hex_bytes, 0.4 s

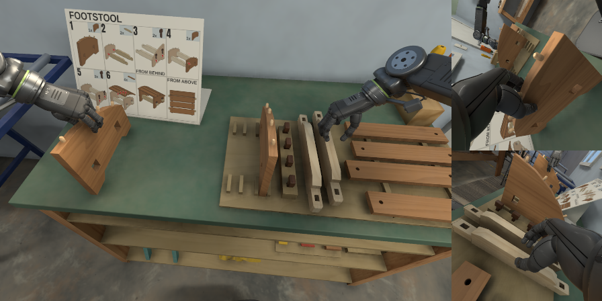R 282 429 383, -2 98 -21, -100 0 9, 28, tips 13 18 104, 20 59 105, 5 60 105, -8 34 55, -18 33 50. L -318 376 367, 3 97 25, -100 0 10, 13, tips 13 -25 104, 20 -51 105, 6 -51 105, -9 -35 47, -18 -36 42. Base. Head -4 51. Camera 1272, 0 79 62, 100 0 0

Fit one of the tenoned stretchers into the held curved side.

7AD8119058008008009A28007D78068068218058008188058007F980E7FF80080D7FF7FB8428127E881AFE8800800800800800800800800800800800800800800800800800800800800
